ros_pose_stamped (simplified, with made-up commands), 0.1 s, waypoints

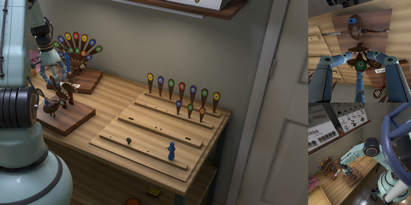R 422 262 173, 2 -19 -98, 63 77 -14, 41, tips 0 -29 147, 25 14 146, -25 15 147. Base. Camera -496 -694 919, 74 38 -56, 47 -88 3
pose: {position: {x: 0.4224, y: 0.2621, z: 0.1726}, orientation: {x: 0.329, y: 0.939, z: -0.086, w: 0.039}}
gripper: {position: 0.0415}
thumb: {thumb_x: 0.0000, thumb_y: -0.0289, thumb_z: 0.1466}
index: {index_x: 0.0246, index_y: 0.0139, index_z: 0.1462}
middle: {middle_x: -0.0252, middle_y: 0.0146, middle_z: 0.1469}
base: {forward: 0.0000, left: 0.0000, turn_left: 0.000}

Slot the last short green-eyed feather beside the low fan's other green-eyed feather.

pose: {position: {x: 0.4225, y: 0.2391, z: 0.2162}, orientation: {x: 0.329, y: 0.939, z: -0.086, w: 0.039}}
gripper: {position: 0.0416}
thumb: {thumb_x: 0.0000, thumb_y: -0.0292, thumb_z: 0.1467}
index: {index_x: 0.0243, index_y: 0.0132, index_z: 0.1463}
middle: {middle_x: -0.0258, middle_y: 0.0152, middle_z: 0.1463}
base: {forward: -0.0002, left: 0.0001, turn_left: 0.000}
